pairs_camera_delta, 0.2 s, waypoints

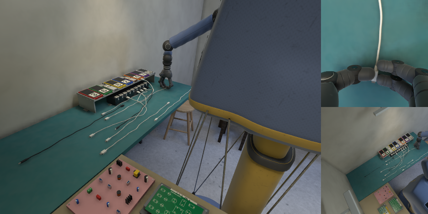R 48 -163 1562, -3 88 48, -68 -37 63, 2, tips 0 -10 153, 15 13 160, -15 15 160. Base. Camera 629, 5 -87 -49

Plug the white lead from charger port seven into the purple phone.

position x=+2 y=+4 z=+1 rotation rx=+1.1 ry=-0.4 rz=+0.9 grip=+12 thumb thumb_x=+0 thumb_y=-11 thumb_z=+9 index index_x=+0 index_y=+2 index_z=+0 middle middle_x=+0 middle_y=+0 middle_z=+0 | base forward=+0 left=+0 turn_left=+0.0
